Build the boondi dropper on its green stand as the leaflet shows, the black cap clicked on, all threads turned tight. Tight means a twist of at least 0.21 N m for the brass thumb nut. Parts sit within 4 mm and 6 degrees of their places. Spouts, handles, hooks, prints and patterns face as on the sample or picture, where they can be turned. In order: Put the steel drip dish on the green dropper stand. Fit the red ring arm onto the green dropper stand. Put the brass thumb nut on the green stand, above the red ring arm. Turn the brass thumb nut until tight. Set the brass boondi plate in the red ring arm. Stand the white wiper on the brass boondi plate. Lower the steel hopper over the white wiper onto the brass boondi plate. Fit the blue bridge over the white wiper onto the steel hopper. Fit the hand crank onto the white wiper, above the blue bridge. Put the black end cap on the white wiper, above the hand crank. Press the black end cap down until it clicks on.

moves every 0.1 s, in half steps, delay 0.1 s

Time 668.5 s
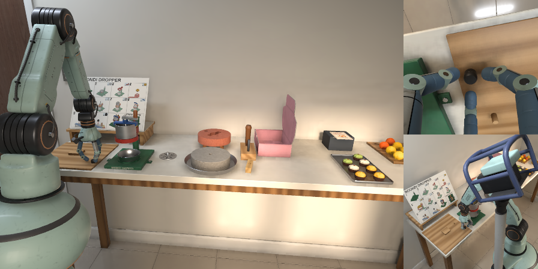C519 R376626528500600500431500572035t500475646i522513646m478512646e381487483

hold
R500500500
Rt500504500i496498500m503498500
hold
Rt500504500
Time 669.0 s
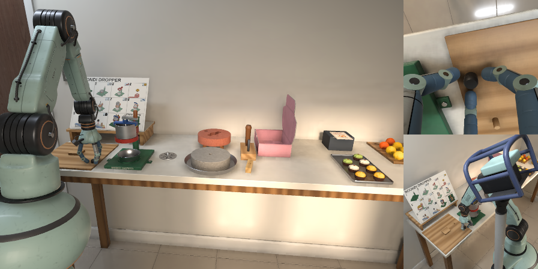C519 R376628528500600500431500572033t500475646i521512646m479512646e381489485

Rt500504500i496498500m503498500
Rt500504500i496498500m503498500
Rt500504500i496498500m503498500
Rt500504500i496498500m503498500
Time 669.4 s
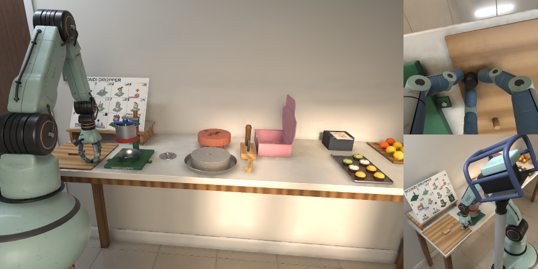C519 R376628528500600500431500572023t500481646i517510646m482510646e381489485

Rt500504500i496498500m503498500
Rt500499500i501500500m503498500
Rt500502499i497498498m502499499
Rt500508496i490493494m509495495
